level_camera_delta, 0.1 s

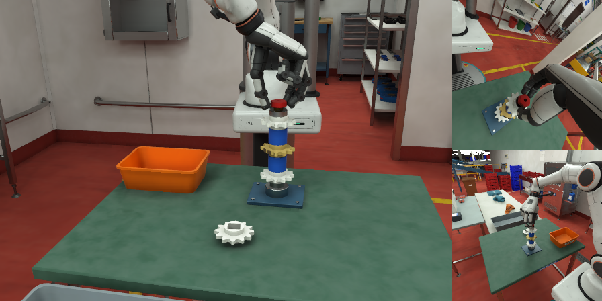R 120 258 1036, 0 100 0, 94 0 35, 40, tips 22 35 176, 34 96 177, 8 98 177, -14 60 80, -31 58 73. Base. Camera 517, -1 35 94, 100 2 0

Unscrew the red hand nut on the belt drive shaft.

R501500501500500500504t499499500i500504501m500502500r500497509l500498505 B500500500
